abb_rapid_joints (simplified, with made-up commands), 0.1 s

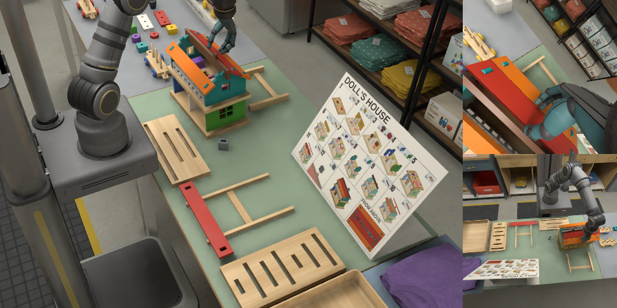R joints -30 29 -15 80 8 69 10, 475 165 229, -57 -3 -82, 82 6 -57, 40, tips 12 13 104, 20 65 105, 5 65 105. Torso joints 579. Base. Camera -88 -1075 1103, 32 64 -70, 90 -44 0
MoveAbsJ [-29.9,29.5,-15.1,80.2,8.1,68.8,10.3], v10, fine, tool0;
g_MoveTo 40.2;
Set_thumb [12.3,12.5,104.3];
Set_index [20.3,65.4,105.3];
Set_middle [5.1,65.2,105.3];
Set_torso [578.7];
Set_base [0.0,0.0,0.0];

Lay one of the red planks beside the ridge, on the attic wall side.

g_MoveTo 48.5;
Set_thumb [12.3,7.5,104.3];
Set_index [20.3,69.3,105.3];
Set_middle [5.1,68.3,105.3];
Set_base [0.0,0.1,0.0];
